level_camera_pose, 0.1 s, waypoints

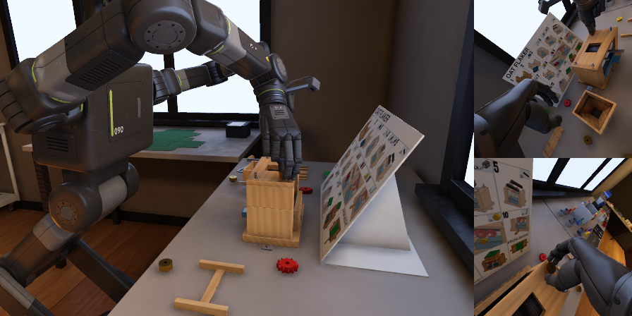R 98 209 624, 0 100 0, 15 0 -99, 26, tips 13 26 125, 24 67 126, 6 66 126, -10 42 56, -22 42 51. L 121 155 957, 0 100 0, -68 0 73, 26, tips 15 -26 124, 24 -67 125, 6 -67 125, -10 -40 66, -22 -39 59. Base. Camera 377, -1 28 96, 100 2 0
R525552406500600500515500401026t500500500i500500500m500500500r500500500l500500500 L530539489500600500432500573026t500500500i500500500m500500500r500500500l500500500 B500500500

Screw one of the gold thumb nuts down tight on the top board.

R524552406500600500575500434030t501498500i500503499m500503499r500499508l501498504 L530539489500600500431500572026i500501500r500500499
